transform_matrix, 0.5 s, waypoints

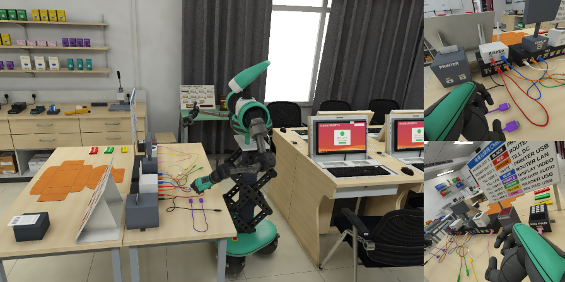R 398 -293 215, -13 90 -41, 99 14 0, 8, tips 17 30 106, 18 64 108, 7 43 74, -10 40 66, -22 39 59. L 387 500 102, -2 -52 -85, -100 1 1, 18, tips 17 -24 106, 17 -70 108, 7 -44 74, -10 -40 66, -21 -39 59. Base. Camera 570 1964 934, -15 -93 -35, -99 15 3
right matrix: -0.055 0.990 -0.127 0.398 0.406 0.138 0.903 -0.293 0.912 -0.002 -0.410 0.215; gripper: 0.008; thumb: 0.017 0.030 0.106; index: 0.018 0.064 0.108; middle: 0.007 0.043 0.074; ring: -0.010 0.040 0.066; little: -0.022 0.039 0.059
left matrix: -0.002 -1.000 -0.017 0.387 -0.853 0.011 -0.521 0.500 0.521 0.013 -0.853 0.102; gripper: 0.018; thumb: 0.017 -0.024 0.106; index: 0.017 -0.070 0.108; middle: 0.007 -0.044 0.074; ring: -0.010 -0.040 0.066; little: -0.021 -0.039 0.059
base: 0.000 0.000 0.000

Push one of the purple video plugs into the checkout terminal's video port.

right matrix: -0.054 0.990 -0.127 0.397 0.408 0.138 0.903 -0.292 0.911 -0.003 -0.411 0.215; gripper: 0.009; ring: -0.010 0.040 0.065; little: -0.021 0.039 0.059
left matrix: -0.002 -1.000 -0.018 0.388 -0.852 0.011 -0.523 0.501 0.523 0.014 -0.852 0.102; thumb: 0.016 -0.023 0.107; index: 0.016 -0.070 0.108
base: 0.000 -0.044 0.000
